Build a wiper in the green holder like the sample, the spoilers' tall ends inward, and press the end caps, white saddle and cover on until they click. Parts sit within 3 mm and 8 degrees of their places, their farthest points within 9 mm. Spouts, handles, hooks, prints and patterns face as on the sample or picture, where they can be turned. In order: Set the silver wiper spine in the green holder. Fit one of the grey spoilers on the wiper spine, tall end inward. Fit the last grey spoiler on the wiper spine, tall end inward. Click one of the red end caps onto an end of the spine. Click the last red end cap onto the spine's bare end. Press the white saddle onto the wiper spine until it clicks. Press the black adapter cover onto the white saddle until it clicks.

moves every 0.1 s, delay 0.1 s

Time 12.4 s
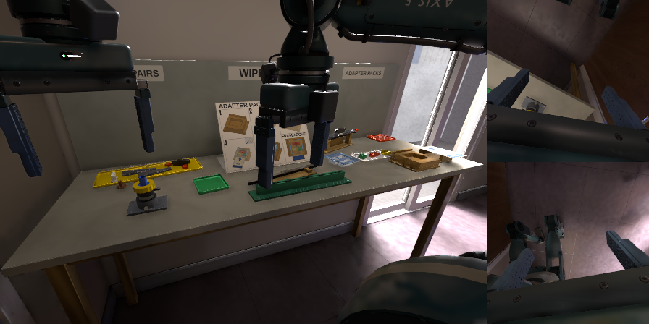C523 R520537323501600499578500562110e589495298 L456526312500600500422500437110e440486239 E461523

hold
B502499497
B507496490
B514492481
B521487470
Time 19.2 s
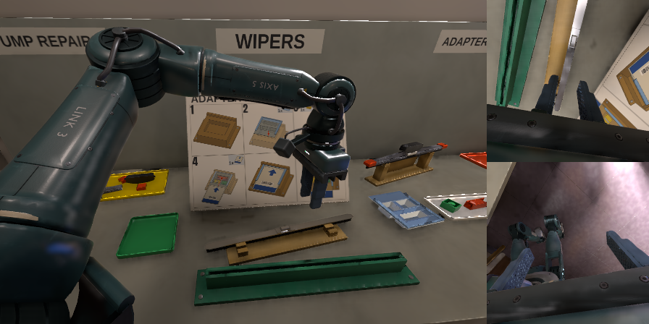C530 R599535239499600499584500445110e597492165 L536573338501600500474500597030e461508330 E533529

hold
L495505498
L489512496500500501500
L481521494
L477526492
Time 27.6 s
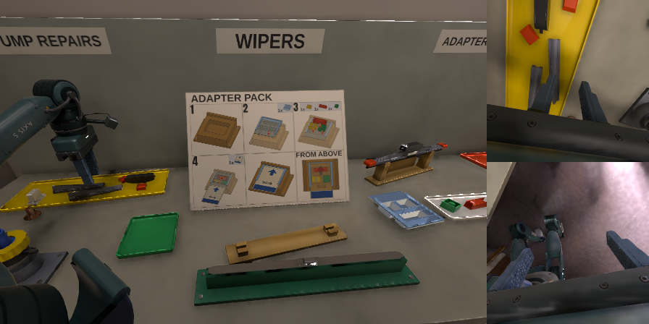C530 R599534239499600499584500445110e597492165 L398579369501600499529499404036e388551299 E533529

L492507505501494501500
hold
hold
hold
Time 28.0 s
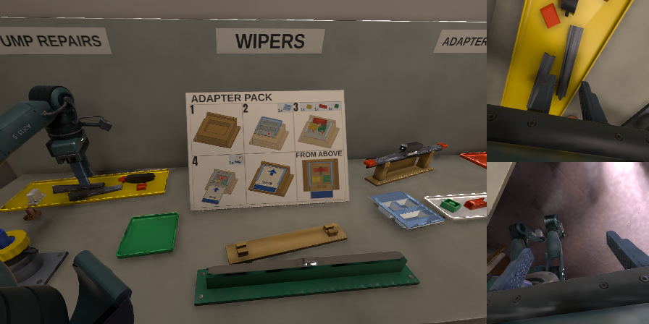C530 R599534239500600499584500445110e597492165 L393582371500600500540500408036e388551300 E533529

L496506500500500500492
L493513499
L491520498500500499500
L493522498
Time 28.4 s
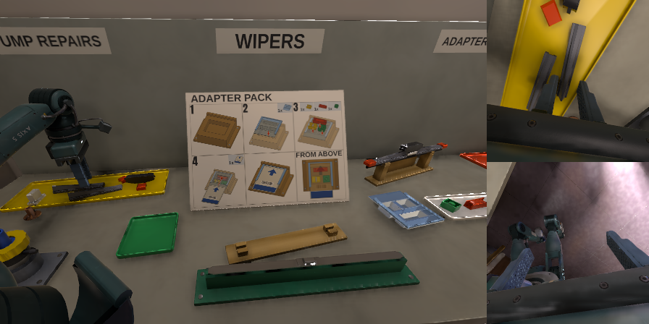C530 R599534239499600499584500445110e597492165 L391585371500600500540500408028e387551299 E533529

L496521499
L499516500
L500509500
hold
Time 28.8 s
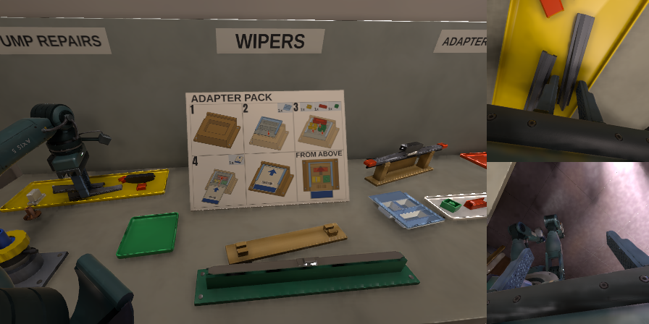C530 R599534239500600499584500445110e597492165 L389593371500600500540500408028e386553297 E533529

hold
L500500500500500500482
hold
hold
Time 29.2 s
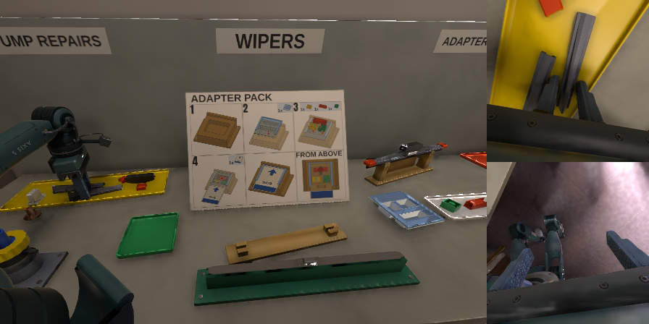C530 R599534239500600499584500445110e597492165 L389594371500600500540500408024e386553297 E533529

hold
hold
hold
L501490500
L502479499
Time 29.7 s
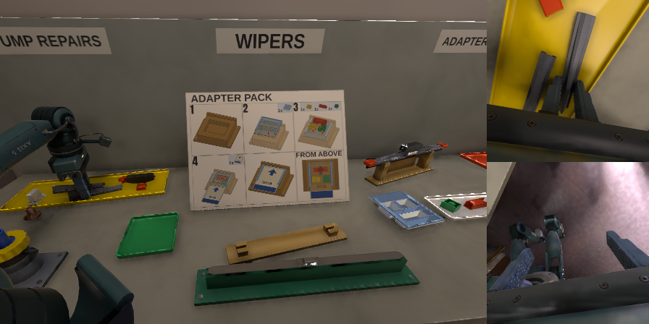C530 R599534239499600499584500445110e597492165 L389594371500600500540500408019e386553297 E533529

L509465496
L518459490500501500500
L533466480500502500500
L546481472500502500500
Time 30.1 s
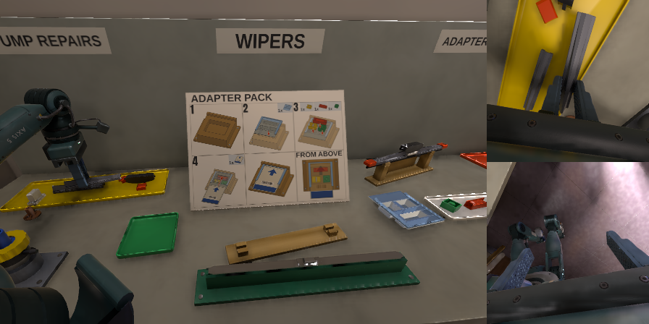C530 R599534239500600499584500445110e597492165 L393581369500600500540500408019e387552298 E533529

L555492468500503500500e494497489
L560498469499503499500e495490492
L563500472499504499500e500491501
L564501475499504499500
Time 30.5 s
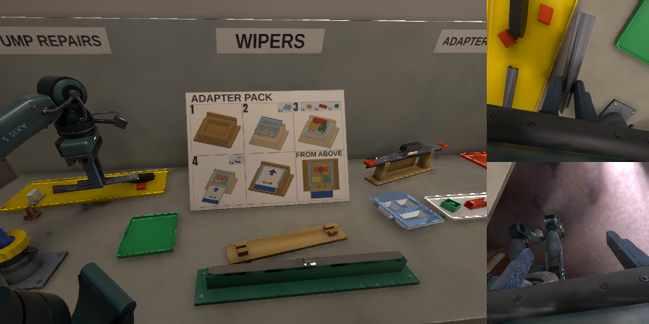C530 R599534239500600499584500445110e597492165 L414576357500600501536501407019e385551294 E533529

L565500478499503499500
L566501480499503499500
L567501482500503499500
L567501483500504499500
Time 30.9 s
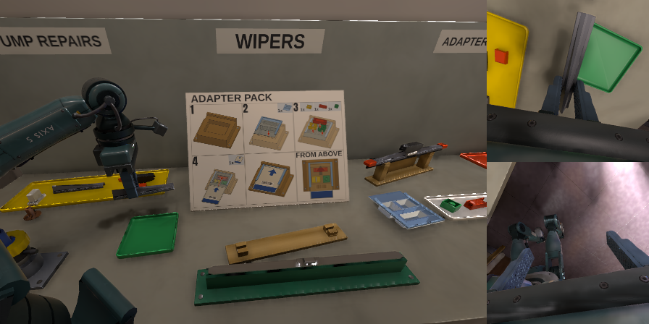C530 R599535239500600499584500445110e597492165 L441576348500600501531501405019e388547300 E533529

L568501485499504499500
L568500486499503499500e535478539
L568500488499503499500
L568499489500503499500
